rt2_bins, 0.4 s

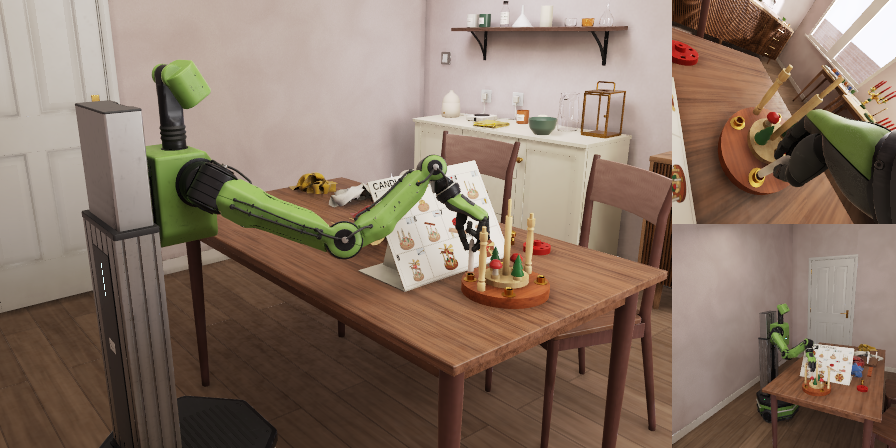R 606 -523 121, -5 -5 -100, 61 -79 1, 5, tips 15 35 124, 24 56 125, 6 54 125, -10 43 56. Base. Camera -583 -1589 672, 56 78 -30, 81 -59 -2

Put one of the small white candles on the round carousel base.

0 127 127 124 128 128 127 255 128 128 128 128 128 128 128 128 128 128 128 128 128 128 128
